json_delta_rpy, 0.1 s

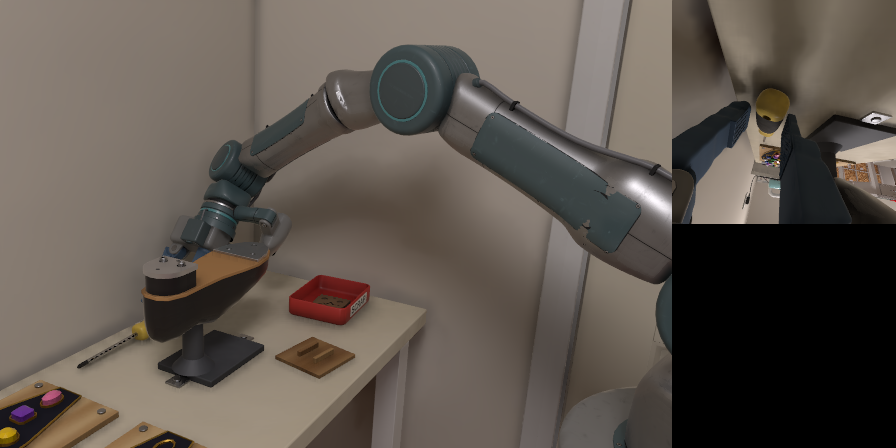R 723 70 28, -8 64 -76, -100 -6 5, 42. Camera 50 686 438, 52 -80 -28, -83 -55 4

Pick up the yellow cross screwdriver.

{"arm": {"position": {"x": 0.5, "y": 0.3, "z": -2.6}}}
